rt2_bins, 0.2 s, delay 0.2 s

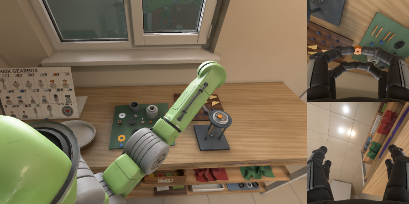R 473 -426 185, 0 0 -100, 64 77 0, 126, tips 18 -74 147, 18 74 147, -18 74 147, -18 -74 147. L 575 112 183, 15 22 -97, -81 59 1, 11, tips 18 13 130, 18 -14 130, -18 -7 131, -18 4 131. Base. Head 28 46. Camera 105 36 705, 61 33 -72, 47 -88 0

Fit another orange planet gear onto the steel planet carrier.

0 128 128 128 128 128 128 0 128 128 128 128 128 128 128 128 128 128 128 128 144 96 137 127 126 98 255 128 128 128 128 128 128 128 128 128 128 128 128 128 128 128 128 128
